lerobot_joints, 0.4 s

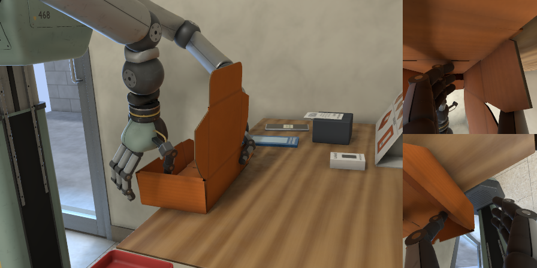R joints 93 34 -118 114 -58 2 -73, 400 -118 827, -15 15 -98, -51 -86 -5, 85, tips 0 -53 145, 23 50 147, 0 50 146, -23 50 147. L joints 47 55 -81 96 -25 16 -55, 514 109 800, 21 -81 -55, 98 16 13, 47, tips 0 29 145, 23 -38 146, 0 -36 146, -23 -36 146. Torso joints 738. Base. Camera 793 -760 1135, -36 89 -28, 93 37 -5
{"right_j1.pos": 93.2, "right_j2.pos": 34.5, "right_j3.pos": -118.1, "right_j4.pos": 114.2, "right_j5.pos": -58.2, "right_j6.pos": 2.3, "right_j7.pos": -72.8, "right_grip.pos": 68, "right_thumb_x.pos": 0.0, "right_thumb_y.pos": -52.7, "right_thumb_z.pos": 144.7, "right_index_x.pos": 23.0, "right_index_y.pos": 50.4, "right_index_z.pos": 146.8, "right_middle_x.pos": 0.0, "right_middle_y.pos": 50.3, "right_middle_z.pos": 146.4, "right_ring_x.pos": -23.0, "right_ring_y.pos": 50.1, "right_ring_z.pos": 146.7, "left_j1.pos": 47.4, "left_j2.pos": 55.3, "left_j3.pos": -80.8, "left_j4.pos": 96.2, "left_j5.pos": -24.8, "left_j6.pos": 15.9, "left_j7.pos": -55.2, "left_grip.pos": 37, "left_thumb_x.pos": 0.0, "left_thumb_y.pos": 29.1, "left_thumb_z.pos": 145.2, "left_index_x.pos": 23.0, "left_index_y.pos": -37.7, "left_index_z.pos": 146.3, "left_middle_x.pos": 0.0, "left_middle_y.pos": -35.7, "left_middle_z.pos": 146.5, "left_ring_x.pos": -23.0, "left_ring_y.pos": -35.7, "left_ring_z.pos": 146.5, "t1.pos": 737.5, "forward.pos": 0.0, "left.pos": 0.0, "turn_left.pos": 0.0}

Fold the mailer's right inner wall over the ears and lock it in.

{"right_j1.pos": 93.6, "right_j2.pos": 29.4, "right_j3.pos": -119.4, "right_j4.pos": 112.8, "right_j5.pos": -60.0, "right_j6.pos": -0.2, "right_j7.pos": -78.1, "right_grip.pos": 62, "right_thumb_x.pos": 0.0, "right_thumb_y.pos": -51.7, "right_thumb_z.pos": 144.7, "right_index_x.pos": 23.0, "right_index_y.pos": 44.5, "right_index_z.pos": 146.8, "right_middle_x.pos": 0.0, "right_middle_y.pos": 42.7, "right_middle_z.pos": 146.4, "right_ring_x.pos": -23.0, "right_ring_y.pos": 44.1, "right_ring_z.pos": 146.7, "left_j1.pos": 46.1, "left_j2.pos": 54.8, "left_j3.pos": -81.6, "left_j4.pos": 95.4, "left_j5.pos": -23.5, "left_j6.pos": 15.2, "left_j7.pos": -56.9, "left_grip.pos": 26, "left_thumb_x.pos": 0.0, "left_thumb_y.pos": 22.9, "left_thumb_z.pos": 144.1, "left_index_x.pos": 23.0, "left_index_y.pos": -43.5, "left_index_z.pos": 148.5, "left_middle_x.pos": 0.0, "left_middle_y.pos": -35.5, "left_middle_z.pos": 146.9, "left_ring_x.pos": -23.0, "left_ring_y.pos": -35.5, "left_ring_z.pos": 146.9, "t1.pos": 736.3, "forward.pos": 0.0, "left.pos": 0.0, "turn_left.pos": 0.0}
